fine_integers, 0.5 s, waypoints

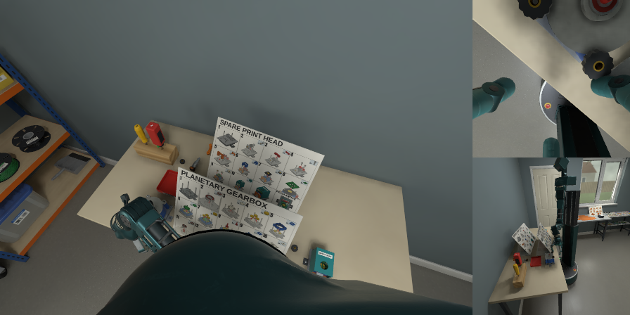R 370 254 96, 0 0 -100, -33 -94 0, 82, tips 0 -48 152, 45 26 153, -41 24 152. Base. Camera 98 -19 861, 55 -13 -82, -23 -97 0
36970,25352,9640,-30968,5284,-3,8181,0,-4792,15193,4484,2589,15257,-4150,2396,15235,0,0,0

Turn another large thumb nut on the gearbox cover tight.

40412,27861,9559,-30980,5285,14,7978,0,-4764,15191,4122,2401,15215,-4191,2389,15238,15,0,-1
